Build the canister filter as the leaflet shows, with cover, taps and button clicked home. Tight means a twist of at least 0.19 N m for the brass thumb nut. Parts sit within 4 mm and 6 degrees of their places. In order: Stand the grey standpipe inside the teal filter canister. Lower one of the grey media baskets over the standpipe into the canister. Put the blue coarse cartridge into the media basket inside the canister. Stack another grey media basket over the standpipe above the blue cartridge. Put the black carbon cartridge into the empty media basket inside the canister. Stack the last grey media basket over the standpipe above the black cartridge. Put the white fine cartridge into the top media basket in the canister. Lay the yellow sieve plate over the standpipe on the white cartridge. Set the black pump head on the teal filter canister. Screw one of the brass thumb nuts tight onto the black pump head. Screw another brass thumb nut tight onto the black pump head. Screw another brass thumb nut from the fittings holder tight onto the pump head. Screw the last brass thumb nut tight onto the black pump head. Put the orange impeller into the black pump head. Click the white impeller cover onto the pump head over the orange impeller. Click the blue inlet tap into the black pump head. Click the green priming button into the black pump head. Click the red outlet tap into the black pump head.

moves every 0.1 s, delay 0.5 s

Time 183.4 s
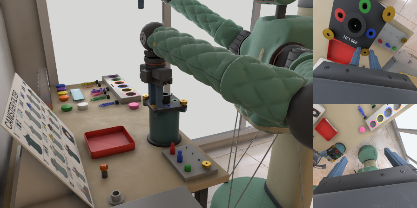C522 R484509545500600500497500600110e519491660 L499582450500600500551500414025e570543347

L501499501500505500507
L501499501500487500500
L501499501500467500500e498497501
L501498501500451500500
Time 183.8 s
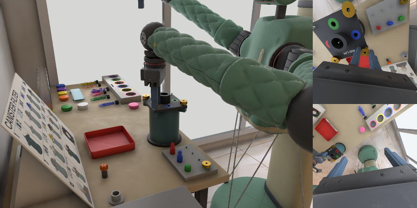C522 R484509545500600500497500600110e519491660 L499582450500600500471500404025e570545347

L501498501500445500500e498494502
L501498501500444500500
L501498501500443500500
L501498501500443500500e497497502
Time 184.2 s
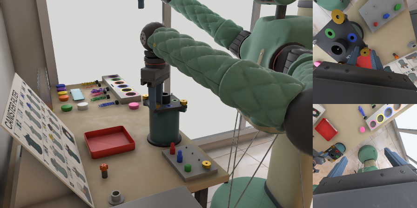C522 R484509545500600500497500600110e519491660 L499582450500600500460500409032e569546347

L501498501500443500500
L501498501500442500500
L501499501500443500500e497495503
L500499501500444500500
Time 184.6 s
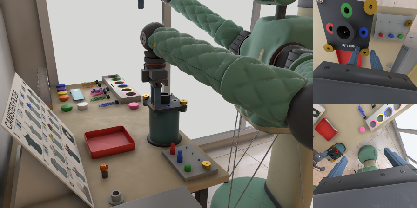C522 R484509545500600500497500600110e519491660 L499582450500600500534500406032e570543347

L500498501500444500500
L501498501500444500500e497496502
L501498501500443500500
L501498501500442500500
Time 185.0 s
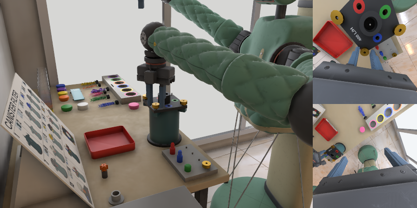C522 R484509545500600500497500600110e519491660 L499582450500600500593500463032e570542347

L501499501500442500500e497497502
L501498501500443500500
L501498501500444500500e498496501
L501499501500444500500
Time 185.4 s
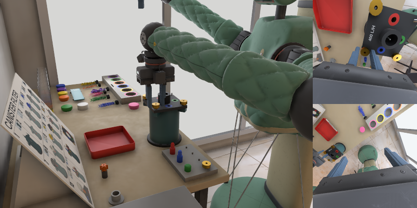C522 R484509545500600500497500600110e519491660 L499582450500600500594500533032e571540347

L501498501500444500500e498496501
L501498501500444500500
L501498501500443500500e498494502
L501499501500444500500
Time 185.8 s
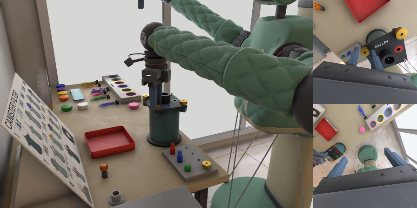C522 R484509545500600500497500600110e519491660 L499582450500600500537500593032e571538348

L501498501500443500500
L501499501500446500500e497497502
L501499501500459501500
L501498501500474501500
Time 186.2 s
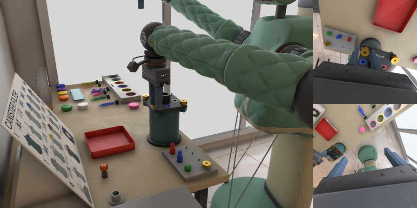C522 R484509545500600500497500600110e519491660 L499582450500600500447500585032e572536348

L501498501500488500500
L500498501500496500500
hold
hold
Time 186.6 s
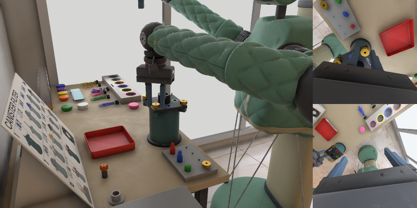C522 R484509545500600500497500600110e519491660 L499582450500600500402500520032e572534348

L501498501500508500490
L502498501500518500500e496501502
L501499501500534500500
L501499501500548500500e495503502
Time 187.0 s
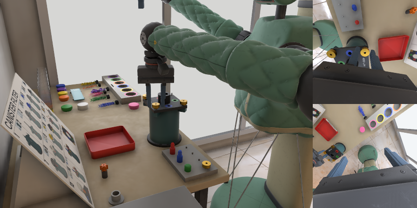C522 R484509545500600500497500600110e519491660 L499582450500600500400500495032e572533348

L501499501500556500500
L501499501500557500496
L502499501500557500500e495506502
L502499501500557500500
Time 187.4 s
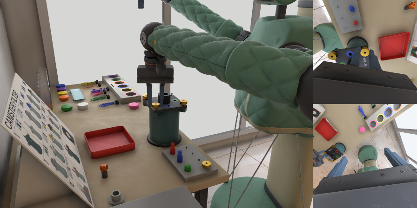C522 R484509545500600500497500600110e519491660 L499582450500600500400500507025e572533348

L502499501499557500500
L502499501500556500500e495505502
L502499501500557500500
L502499501499556500500
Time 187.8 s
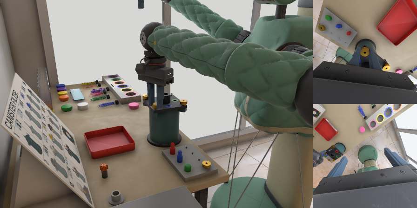C522 R484509545500600500497500600110e519491660 L499582450500600500433500574025e572536348

L502499501499558500500e494506502
L501499501500557500500
L501499501500557500500e495505502
L501499501499557500500
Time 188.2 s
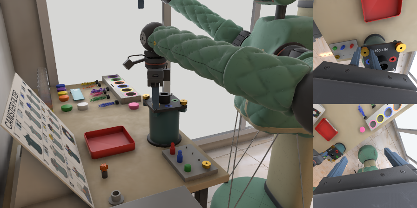C522 R484509545500600500497500600110e519491660 L499582450500600500510500599025e572537347

L501499501499557500500
L501499501500557500500e496505501
L501499501500557500500
L501499500500557500500
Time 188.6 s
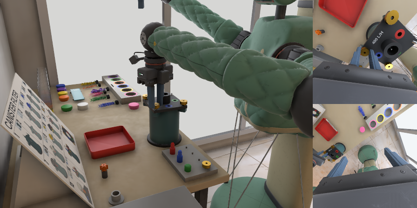C522 R484509545500600500497500600110e519491660 L499582450500600500574500567025e571540347

L501499500500556500500e496504502
L501499501500558500500
L500499501499556501500
L500499501500556501500e495506502
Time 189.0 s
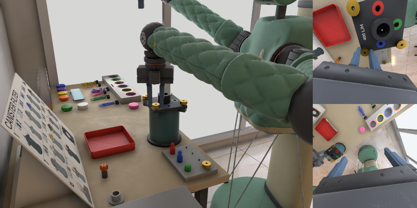C522 R484509545500600500497500600110e519491660 L499582450500600500598500481025e570542347

L500499501500556500500
L501499501500554500500
L501499501500541500500e497503501
L501498501500525500510
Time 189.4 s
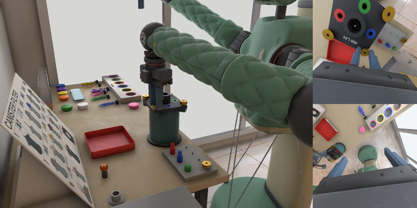C522 R484509545500600500497500600110e519491660 L499582450500600500550500413025e570543347

L501498501500505500507
L501498501500487500500
L501498501500467500500
L501499501500452500500
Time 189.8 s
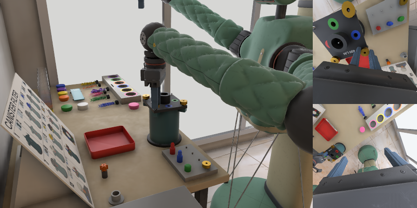C522 R484509545500600500497500600110e519491660 L499582450500600500472500404025e569546347

L501499501500444501500e498496502
L501498501500442500500
L501497502500443500500
L500499502500443500500e497495502
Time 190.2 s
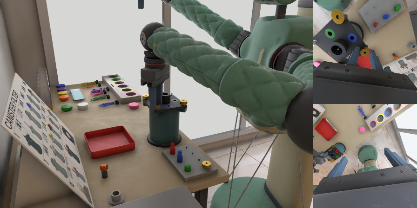C522 R484509545500600500497500600110e519491660 L499582450500600500456500410032e570545347

L500499501500443500500
L501498501500443500500
L501498501500443500500e497497502
L501498501500444500500
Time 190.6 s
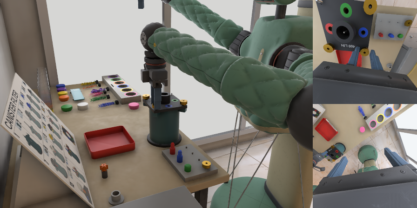C522 R484509545500600500497500600110e519491660 L499582450500600500534500406032e570544347

L501498501500444500500
L501499501500443500500e497497502
L501499501500444500500
L501498501500444500500e497494503
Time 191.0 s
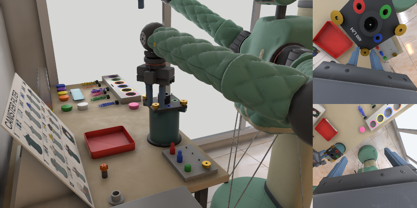C522 R484509545500600500497500600110e519491660 L499582450500600500593500463032e570542347

L501498501500443500500
L501498501500443500500
L501499501500443500500e497496502
L501499501500442500500
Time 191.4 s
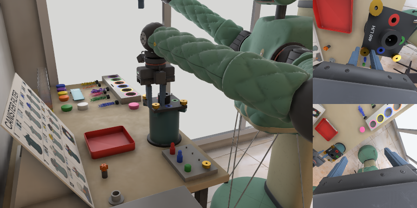C522 R484509545500600500497500600110e519491660 L499582450500600500590500544032e571540347

L501498501500443500500e498494502
L501498501500444500500
L501498501500444500500
L501498501500443500500e497496502
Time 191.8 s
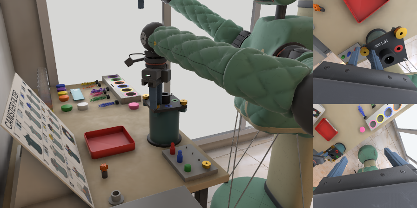C522 R484509545500600500497500600110e519491660 L499582450500600500529500596032e571538347

L500498501500444500500
L500498501500446501500e498494502
L501499501500458500500
L501498501500474500500
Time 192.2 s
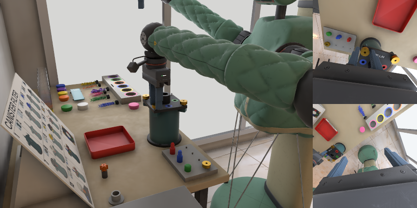C522 R484509545500600500497500600110e519491660 L499582450500600500448500585032e572536348

L501499501500487500500
hold
hold
hold
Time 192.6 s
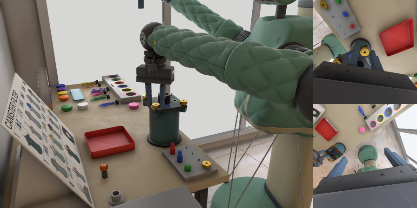C522 R484509545500600500497500600110e519491660 L499582450500600500402500520032e572533348

L501498501500508500490
L501498501500518500500
L501499501500534500500
L501499501500548500500e496503501
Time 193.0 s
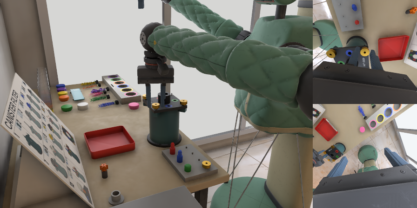C522 R484509545500600500497500600110e519491660 L499582450500600500400500495032e572533348

L501499501500555500500
L501499501500557501496
L501499501500557500500e495507501
L501499501500558500500
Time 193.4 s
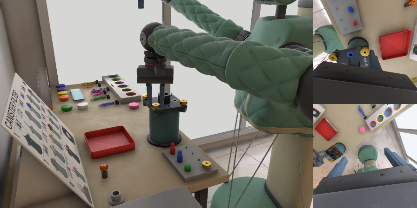C522 R484509545500600500497500600110e519491660 L499582450500600500401500513025e572534348

L501499501500557500500e495504502
L501499501500556500500
L501498501500557500500
L501498501500558500500e495507501
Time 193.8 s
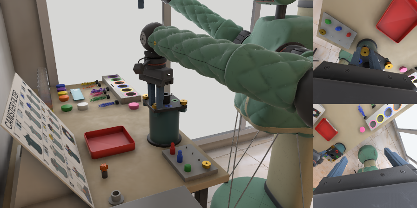C522 R484509545500600500497500600110e519491660 L499582450500600500432500573025e572536348

L501498501500556500500
L501498501500556501500e495504503
L501499501500557501500
L501499501500556500500
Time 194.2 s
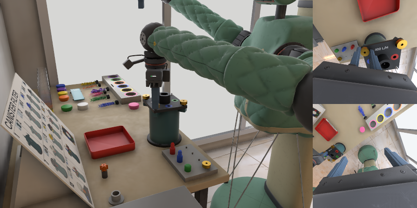C522 R484509545500600500497500600110e519491660 L499582450500600500521500598025e572537347

L501499501499558500500e494505502
L501499501499557500500
L501499501500556500500
L501499501500557500500e496506501
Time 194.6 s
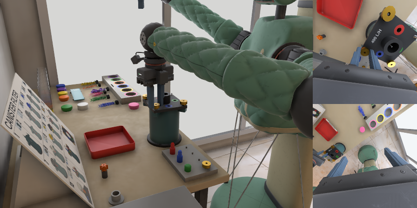C522 R484509545500600500497500600110e519491660 L499582450500600500586500551025e571540347

L501499501500557500500
L501499501500557500500e496505501
L501499501500556500500
L501499501500557500500e496506501
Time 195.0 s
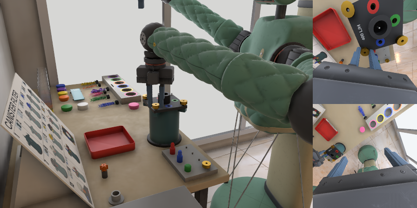C522 R484509545500600500497500600110e519491660 L499582450500600500595500470025e570541347

L501499501500556500500
L501499501500555500500e496503502
L501498501500541500500
L501498501500525500510
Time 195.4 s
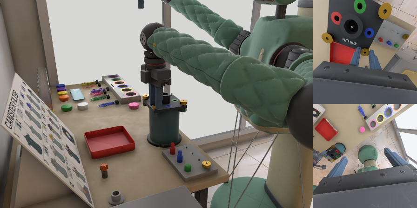C522 R484509545500600500497500600110e519491660 L499582450500600500541500409025e570543347

L501498501500505500507
L501498501500487500500
L501499501500467500500
L501499501500451501500e498496502
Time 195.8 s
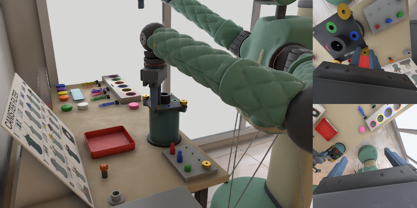C522 R484509545500600500497500600110e519491660 L499582450500600500471500404025e569545347

L501498501500444501500
L501498501500444500500
L501499501500443500500e497496502
L500499501500442500500
